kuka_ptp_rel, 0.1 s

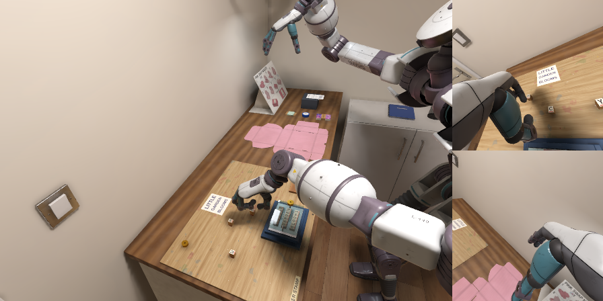R joints 115 60 -47 115 -101 107 -134, 620 -311 1375, 0 0 -100, 100 0 0, 119, tips 21 -14 152, 30 130 154, 6 130 155. L joints 104 64 -91 116 48 -66 68, 713 294 955, 0 0 -100, -99 -11 0, 20, tips 24 -30 134, 26 -86 136, 8 -54 92. Torso joints 473. Base. Camera 642 915 1644, 19 -81 -56, -98 -18 -8

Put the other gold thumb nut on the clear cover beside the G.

R: PTP_REL {A1 -0.08, A2 0.01, A3 -0.03, A4 0.01, A5 -0.03, A6 -0.05, A7 0.00}
L: PTP_REL {A1 0.05, A2 -1.62, A3 0.30, A4 -4.00, A5 0.26, A6 -0.58, A7 0.88}
L: GRIP(20.2)
